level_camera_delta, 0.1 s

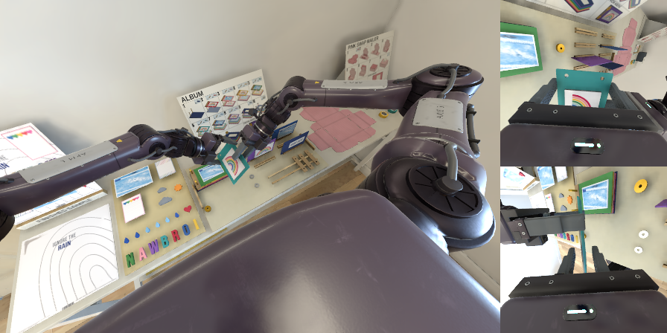R -39 500 350, -61 71 -35, 61 70 36, 32. L -94 523 387, 62 69 36, 60 -72 35, 99. Base. Head -31 58. Camera 699, 0 85 53, 100 0 0

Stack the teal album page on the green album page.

R509490505 L500500500500500500489 B500500500
